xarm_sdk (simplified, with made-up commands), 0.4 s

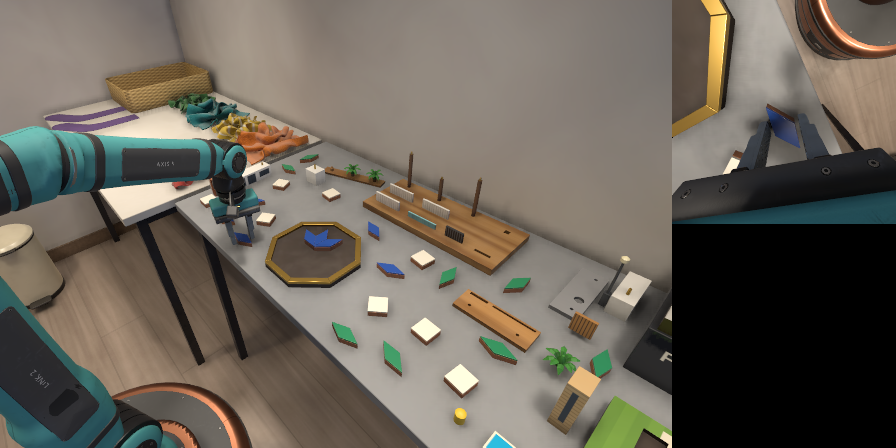R 407 336 23, 0 0 -100, -99 -11 0, 37. Base. Camera 387 -508 637, 25 77 -59, 94 -35 -5
arm.set_servo_cartesian([406.6, 335.6, 23.0, -180.0, 0.2, -83.7])
arm.set_gripper_position(288)
base.move(0.0, 0.0, 0.0)

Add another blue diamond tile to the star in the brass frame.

arm.set_servo_cartesian([412.0, 331.8, 36.7, -180.1, 0.1, -82.7])
arm.set_gripper_position(187)
base.move(0.1, -0.1, 0.0)
